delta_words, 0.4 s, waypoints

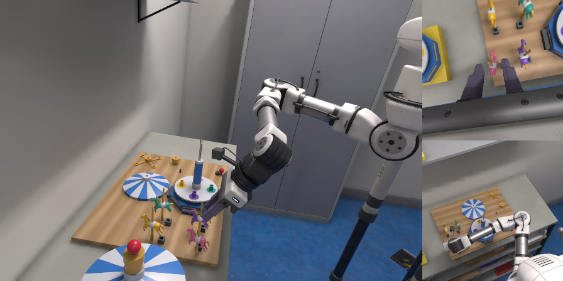R 45 439 528, -53 84 8, 12 -1 99, 29. Base. Camera 611, 5 42 91, 99 -12 0

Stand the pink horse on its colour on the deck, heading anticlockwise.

R left 20 down 43 near 5 tipaway 0 B500500500
